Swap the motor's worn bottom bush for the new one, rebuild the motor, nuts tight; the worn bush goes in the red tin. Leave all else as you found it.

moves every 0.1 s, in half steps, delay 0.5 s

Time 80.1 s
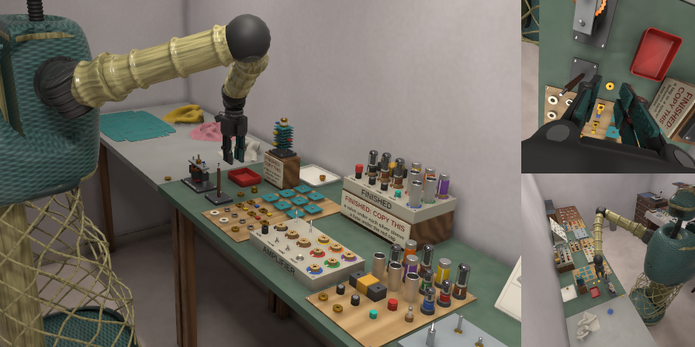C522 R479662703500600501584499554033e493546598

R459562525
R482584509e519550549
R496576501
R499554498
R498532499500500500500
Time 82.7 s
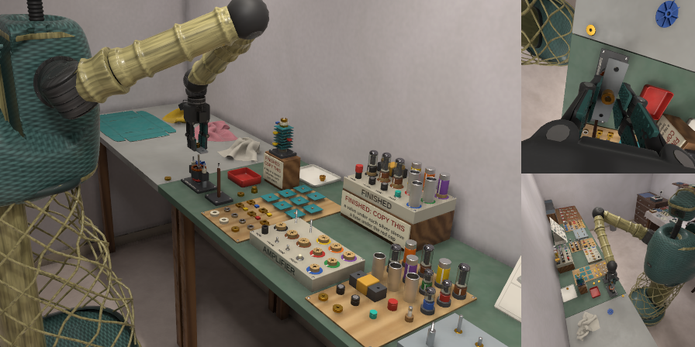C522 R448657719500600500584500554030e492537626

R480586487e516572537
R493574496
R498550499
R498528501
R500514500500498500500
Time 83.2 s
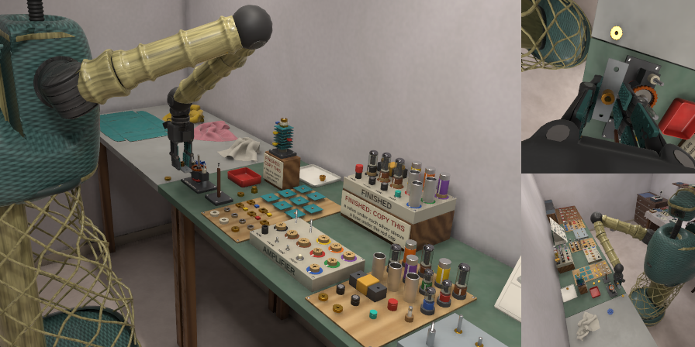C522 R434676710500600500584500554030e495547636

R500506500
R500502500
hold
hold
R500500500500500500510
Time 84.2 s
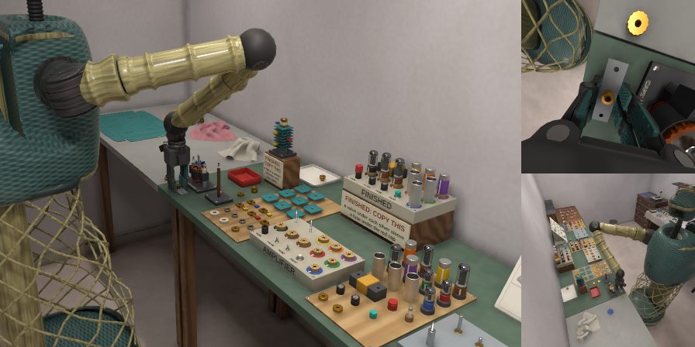C522 R431695708500600500583500555030e499562643

R500470500
R501442502
R501416502e486436469
R502400506e483428459
R505396513e479426460
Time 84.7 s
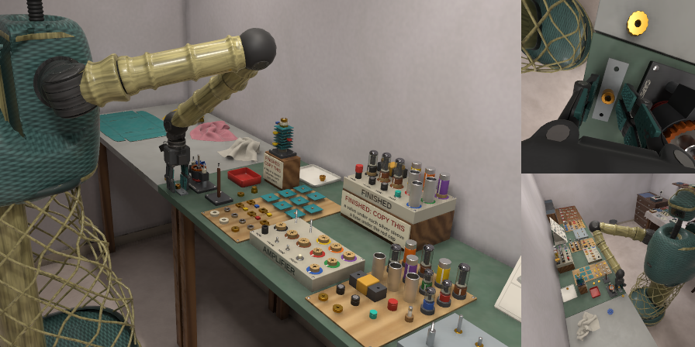C522 R431694708500600500583500555040e499562643

R516408539e478438481
R528426567500500500490
R537450587
R542474590
R530526567
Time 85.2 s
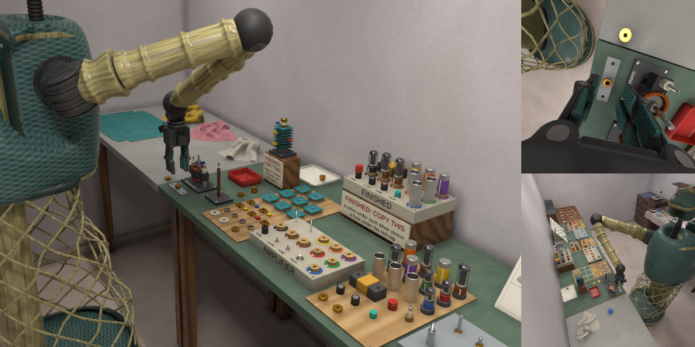C522 R432674709500600500583500555040e496548636

R517570541
R507582519
R503570503
R499546498
R498526499
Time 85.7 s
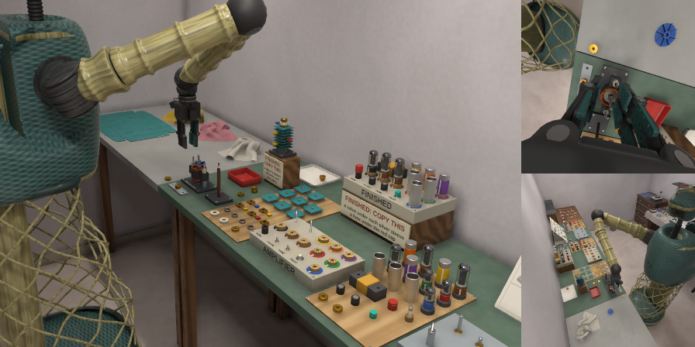C522 R440660728500600500583500555030e491537639

R498512501
hold
hold
R499498498500500500477
hold
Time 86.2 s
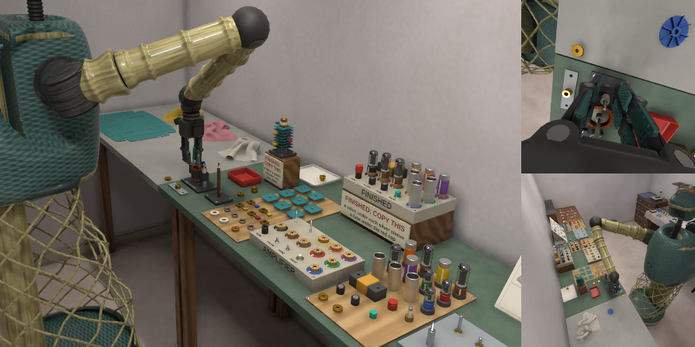C522 R442677732500600500583500555030e494548650

hold
hold
hold
hold
R500492500
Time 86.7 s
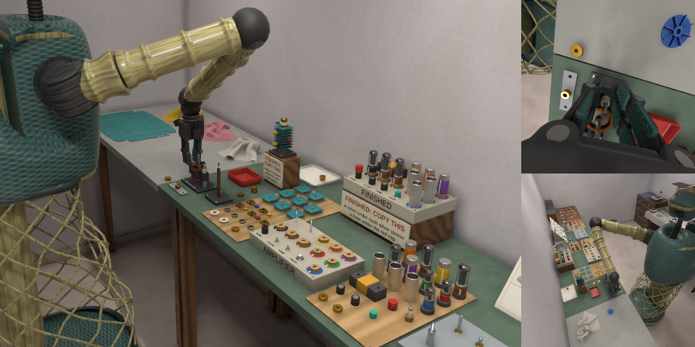C522 R441678732500600500583500555016e494549650

R501480502
R499458502
R501436504e493466473
R504418515e489460474
R510418532e486462487
R520464561
R526518586
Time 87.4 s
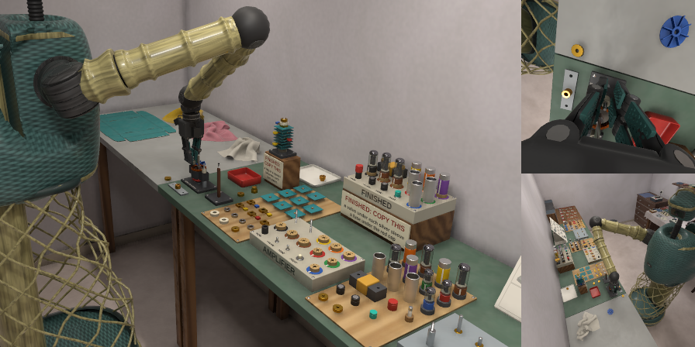C522 R441676732500600500583500555014e494547649

R527558590
R523576575
R513592544501502498500
R505604517
R501600504
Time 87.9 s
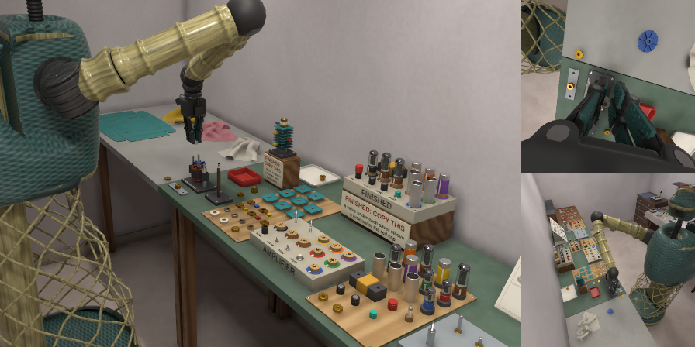C522 R444659739500600500583500555013e491539647

R500582500
R499554498
R498532499
R499516498
R500510500
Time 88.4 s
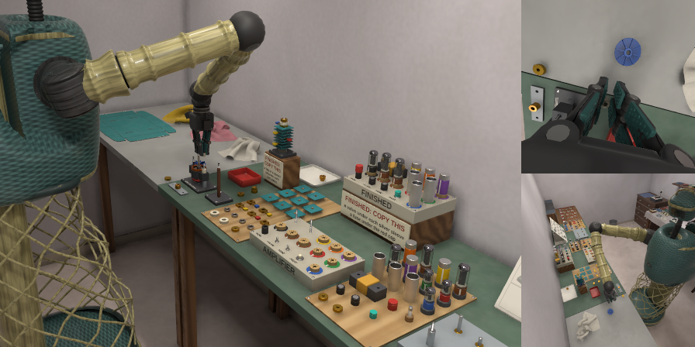C522 R448680755500600499584500554013e491554666

hold
hold
R500500500
hold
hold
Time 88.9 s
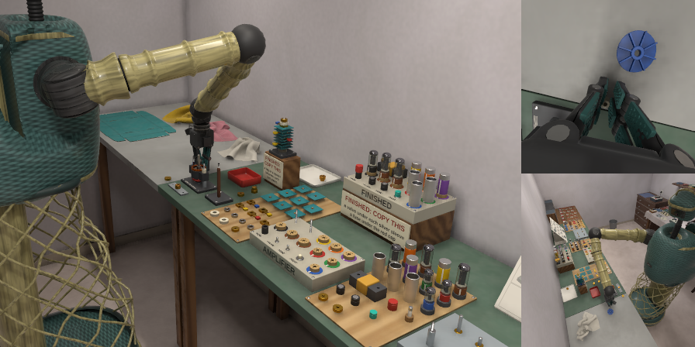C522 R449694755500600500584500554013e491563670

hold
R498500501500500500513
hold
hold
hold
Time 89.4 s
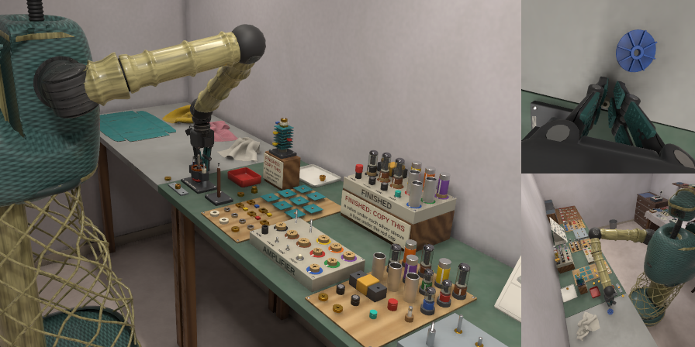C522 R449694755500600500584500554013e491563670

R500494500
R500484500
R500464500
R500436500
R500410500
R499396502
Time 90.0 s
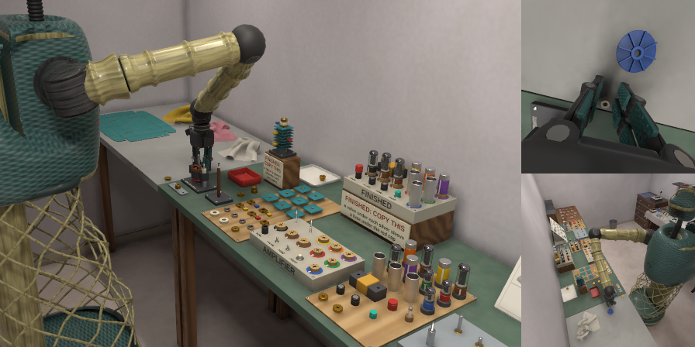C522 R449694755500600500584500554026e491563671

R500394494
R505402472
R510424444
R515458415
R517486398501500502504
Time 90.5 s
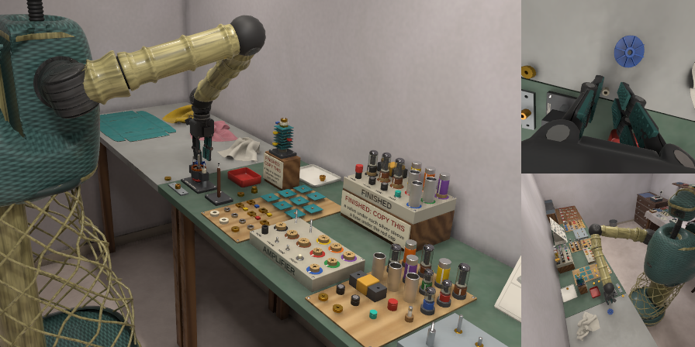C522 R449681755500600500584500554026e491554666

R518498392
R518502388498500501500
R519504390
R516518401e506516403
R511552425
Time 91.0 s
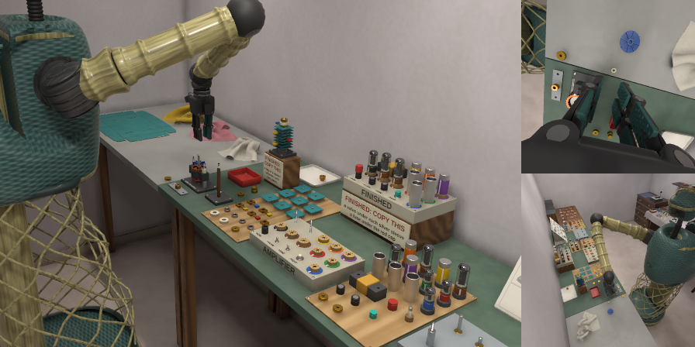C522 R450659747501600500584499554026e491540648

R507578455
R504578483
R499560496
R498538499
R498520501
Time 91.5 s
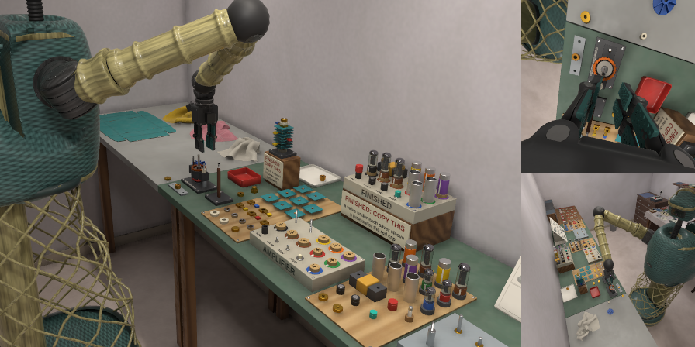C522 R456659715500600501584499555030e493540618

R500508500
hold
hold
R498500501500500500477
hold
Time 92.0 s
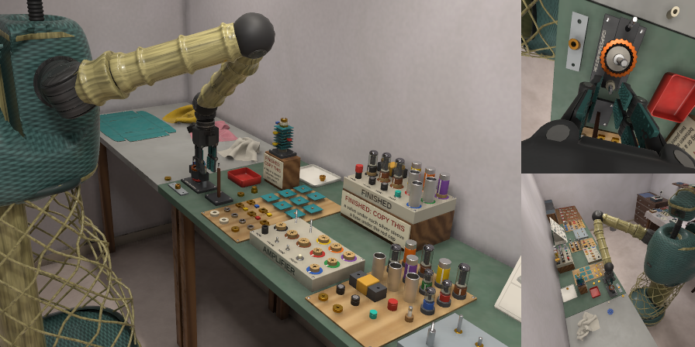C522 R457677708500600500584500554030e497549619

hold
hold
hold
hold
hold
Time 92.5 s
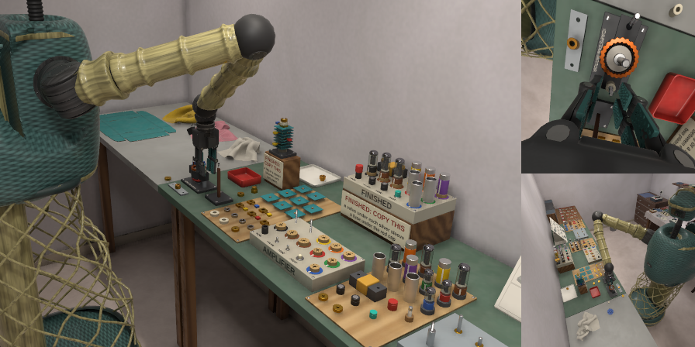C522 R457678708500600500584500554030e497550619

hold
R500490500
R500478500
R498458501
R502438501e487470472
R516420504e483464459
R534420504
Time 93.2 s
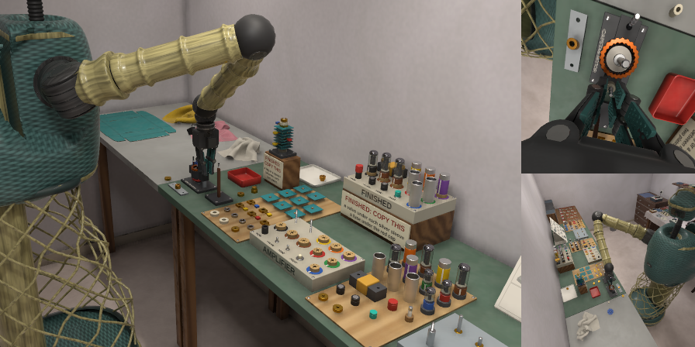C522 R457678708500600500584500554014e497550620

R563464504
R588520506
R593558507
R578578505
R544594503
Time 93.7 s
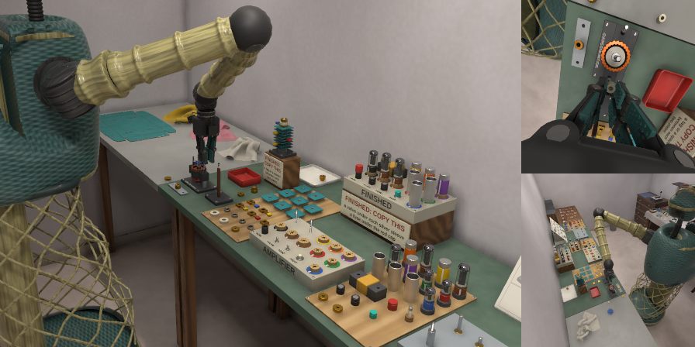C522 R458665708500600500584500554014e494543613

R517602502
R502596501
R498582501e515548525
R498554499
R498530499
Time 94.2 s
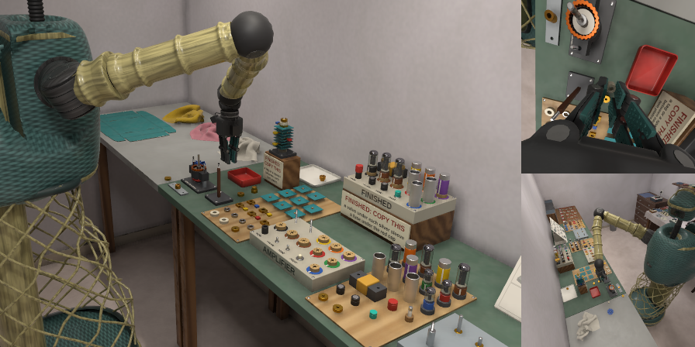C522 R479670710499600500584501554014e495548609

R498516501
R498508501
hold
R498502501
hold
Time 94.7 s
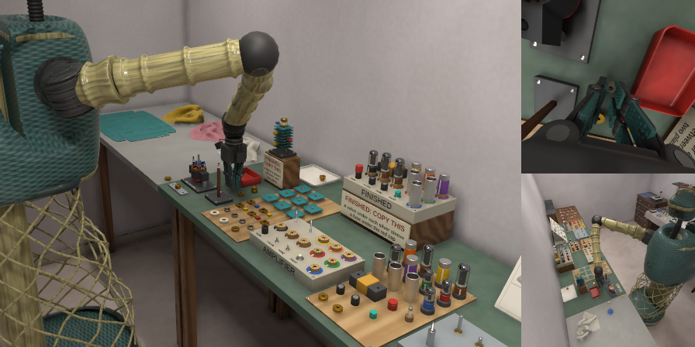C522 R481692710500600500584500554014e500561617

hold
R500500500
hold
hold
hold
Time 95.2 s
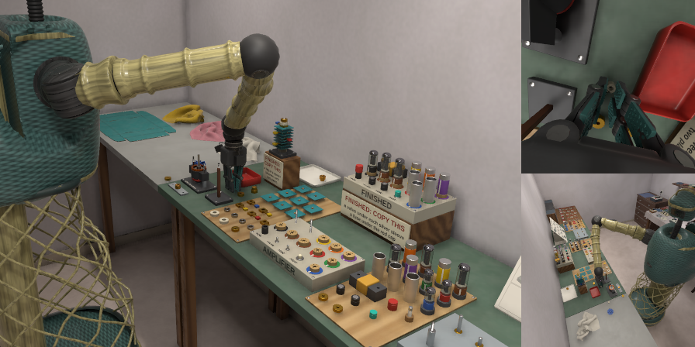C522 R481695710500600500584500554014e500562618

R498500501500500500512
hold
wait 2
R501494502
R501484502
R498468501
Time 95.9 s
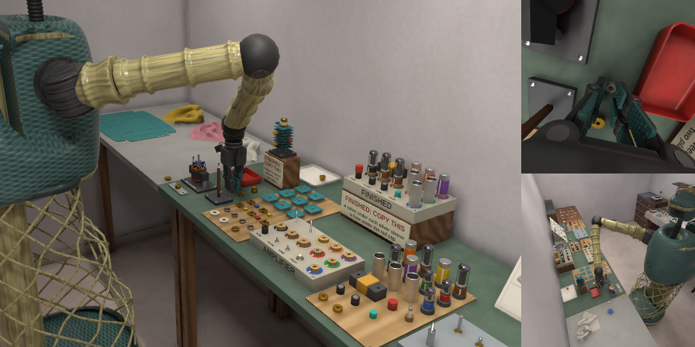C522 R481695710500600500584500554025e500562618

R498442501
R493420504
R477410508
R458412513
R441422519
R428430525498500501540
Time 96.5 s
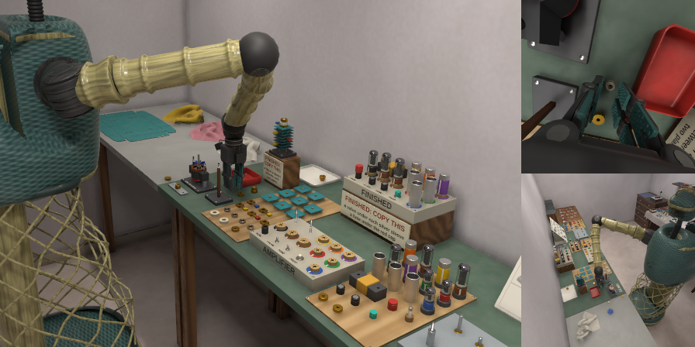C522 R481691710500600500584500554026e499560617

R422436526498500501540
R420442527500500500540e488464532
R418454525
R429486522
R458544515
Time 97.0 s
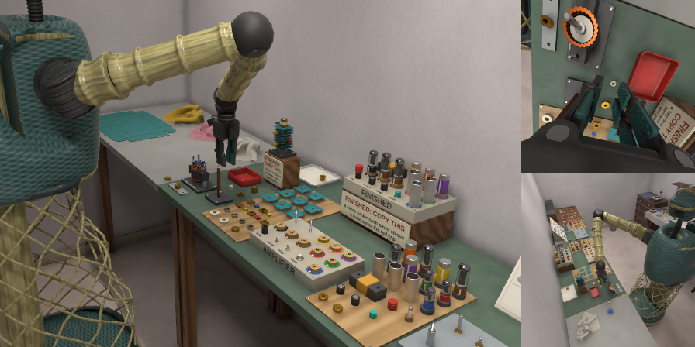C522 R472668713500600501584499554026e495546614

R483588506
R496604499
R499594498
R498574499
R498552501
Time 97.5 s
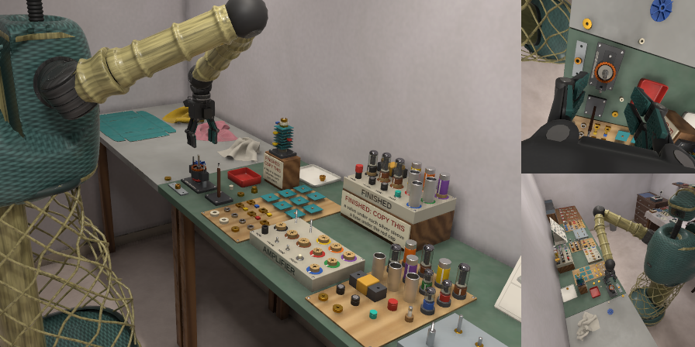C522 R451656719501600500584499554071e492536624

R500534500e508528508
R502518499
hold
R498500501
R498500501500498500472
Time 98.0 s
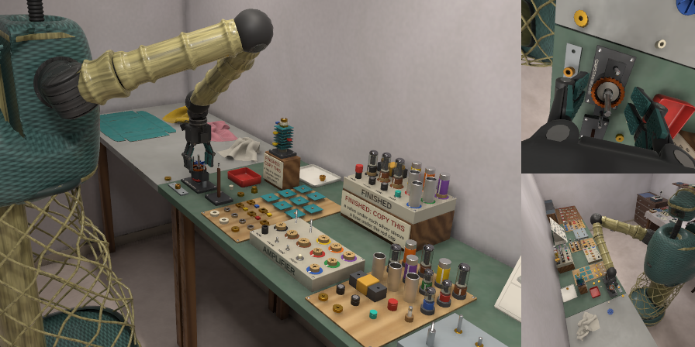C522 R449680720500600500584500554071e496549637

hold
hold
hold
hold
hold
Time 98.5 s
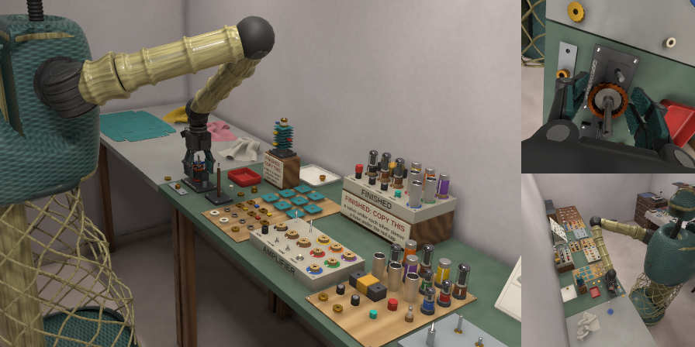C522 R449685720500600500584500554071e497553638

R500490500
R500478500
R499458502
R499438502
R500428500
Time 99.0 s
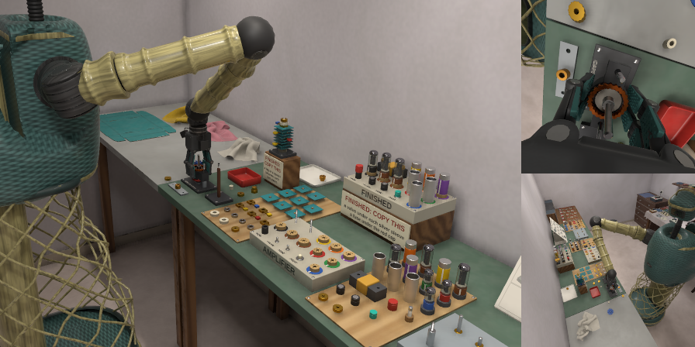C522 R449685720500600500583500555055e497553638

R500426500
R499424502
R494428510
R481444530e488476511
R465462555e489484552
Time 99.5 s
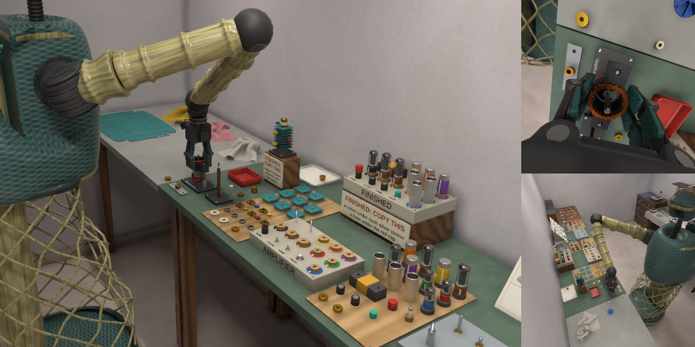C522 R449675720500600500583500555055e496548635

R452480579
R443494591
R439508592
R445522584
R463554557
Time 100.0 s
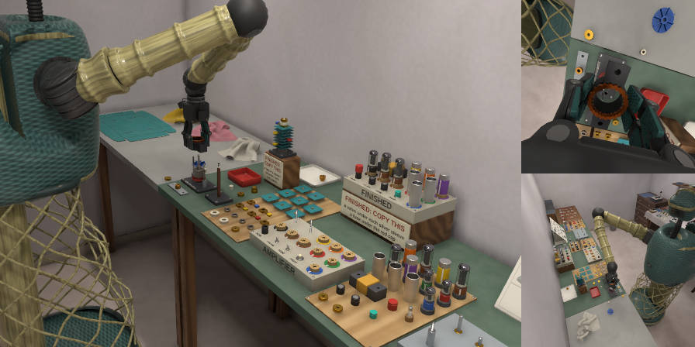C522 R446657724500600500583500555055e492537631

R479588530
R492606510
R500606500
R501594498500500500500
R499576498
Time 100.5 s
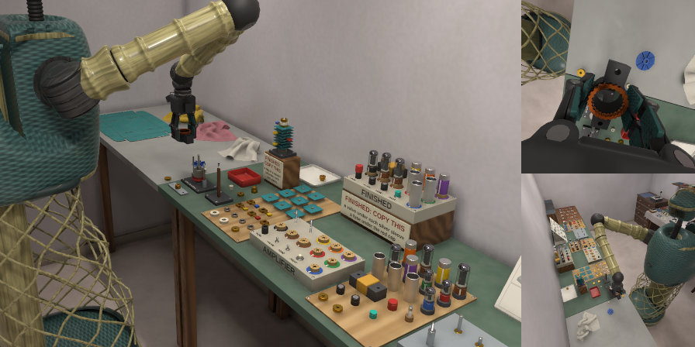C522 R432660747500600500583500555055e487537659

R499552496
R501528498
R499512498
R498506499
hold
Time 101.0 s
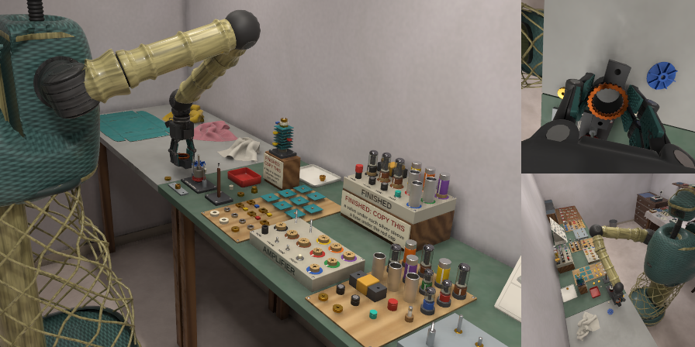C522 R430687750500600499583500555055e487553675

R500498500
hold
hold
R500502500500500500512
hold
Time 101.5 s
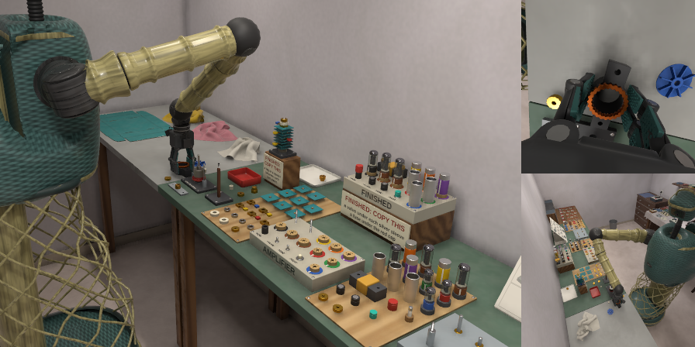C522 R430694750500600500584500555055e487559678

hold
hold
R498496501
R498486501
R500472500
R500448500
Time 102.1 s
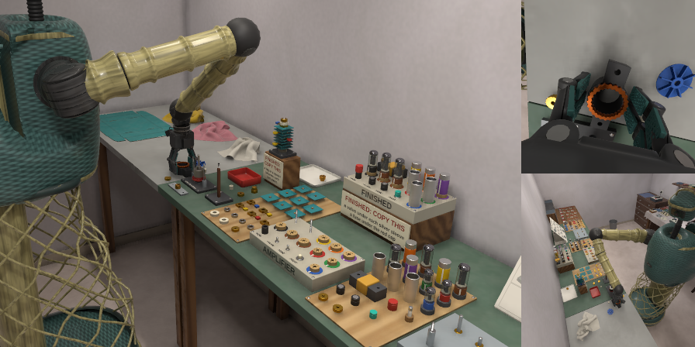C522 R430694750500600500583500555067e487559678

R501424498
R509410487e502444450
R516408475e507446432
R530418455
R540432438500500500487
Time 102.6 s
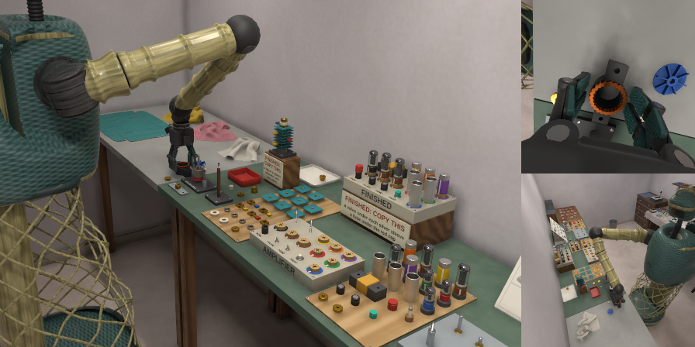C522 R430690750500600500583500555067e487557677

R547442428
R548446423
R548456423
R547474426
R534524448
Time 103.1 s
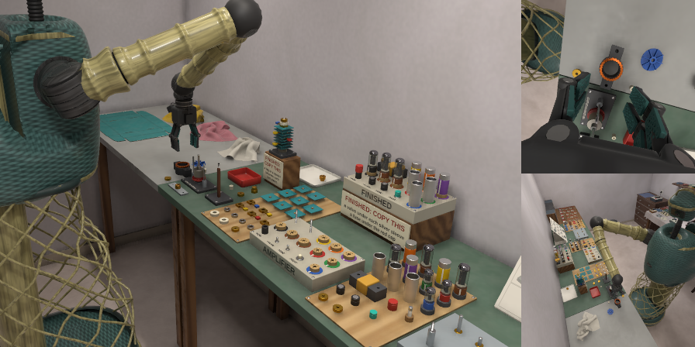C522 R435666742500600500583499555067e488542661

R516576475
R504602493e523560533
R500600500
R499582498
R499560498500500500500
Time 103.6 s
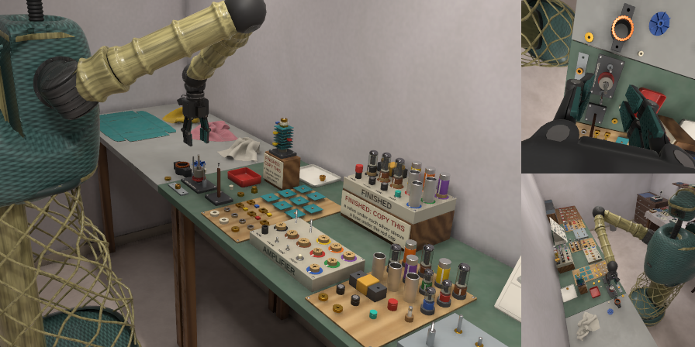C522 R448656722500600501583499555054e491534631

R498538501
R499524502
R500510500
hold
hold
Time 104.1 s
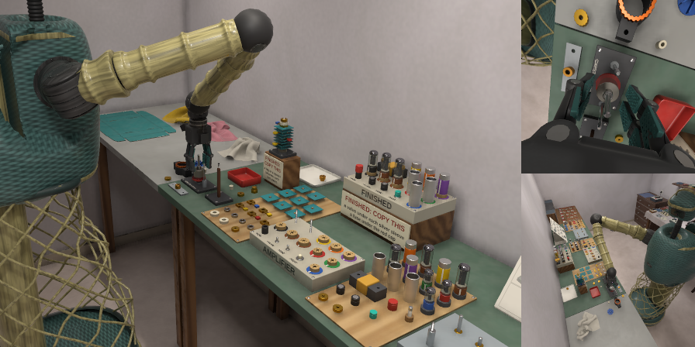C522 R449680720500600500583500555054e496548636

R500500500500500500471
hold
hold
hold
hold
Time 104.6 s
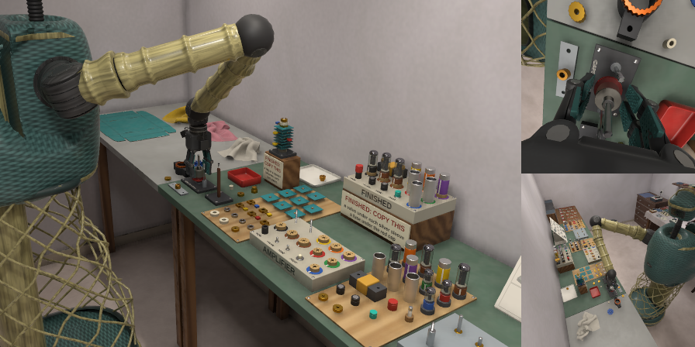C522 R449685720500600500583500555054e497552639

hold
R498490501
R498478501
R498456501
R491438496
R459450476
R428476455
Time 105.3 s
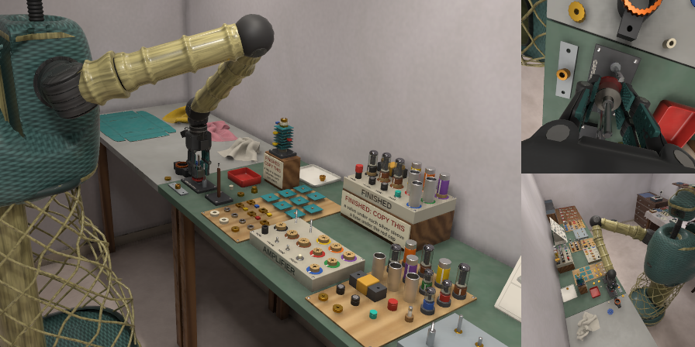C522 R449685720500600500583500555035e497552639

R421508450e502506506
R433530457
R460538475
R485530491
R496516499
